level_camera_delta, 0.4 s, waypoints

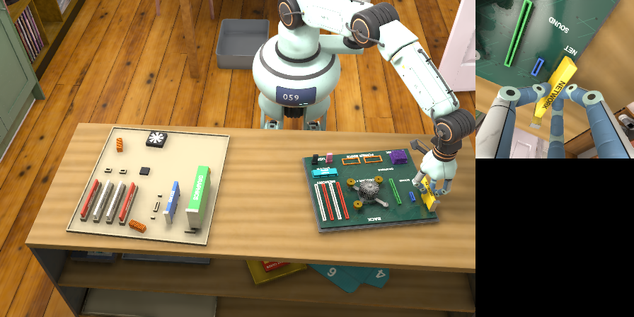R 510 1111 870, 0 100 -1, 100 0 8, 5, tips 0 -13 144, 5 8 144, -5 8 143. Base. Camera 1176, -3 74 67, 100 4 0

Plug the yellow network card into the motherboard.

R499465501500500500534t500484503i520506503m480506504
